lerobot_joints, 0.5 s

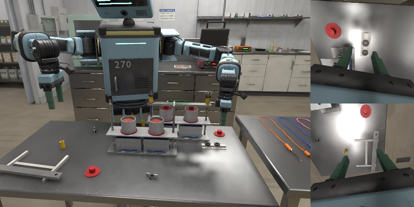R joints 114 55 -104 94 99 -87 -42, 479 -341 306, 0 0 -100, 98 -18 0, 71. L joints 85 62 -91 90 83 -76 -88, 464 413 144, 0 0 -100, 89 -45 0, 50. Torso joints 512. Base. Camera 1306 -106 587, -92 19 -35, 20 98 0
{"right_j1.pos": 113.9, "right_j2.pos": 54.9, "right_j3.pos": -104.3, "right_j4.pos": 94.3, "right_j5.pos": 98.6, "right_j6.pos": -87.4, "right_j7.pos": -41.8, "right_grip.pos": 65, "left_j1.pos": 84.5, "left_j2.pos": 61.6, "left_j3.pos": -91.0, "left_j4.pos": 89.5, "left_j5.pos": 83.1, "left_j6.pos": -76.4, "left_j7.pos": -87.9, "left_grip.pos": 45, "t1.pos": 512.1, "forward.pos": 0.0, "left.pos": 0.0, "turn_left.pos": 0.0}

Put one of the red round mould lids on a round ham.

{"right_j1.pos": 113.9, "right_j2.pos": 54.9, "right_j3.pos": -104.3, "right_j4.pos": 94.3, "right_j5.pos": 98.6, "right_j6.pos": -87.4, "right_j7.pos": -41.8, "right_grip.pos": 65, "left_j1.pos": 74.8, "left_j2.pos": 73.5, "left_j3.pos": -93.1, "left_j4.pos": 96.5, "left_j5.pos": 79.7, "left_j6.pos": -64.9, "left_j7.pos": -95.7, "left_grip.pos": 45, "t1.pos": 512.1, "forward.pos": -0.1, "left.pos": 0.2, "turn_left.pos": 0.0}
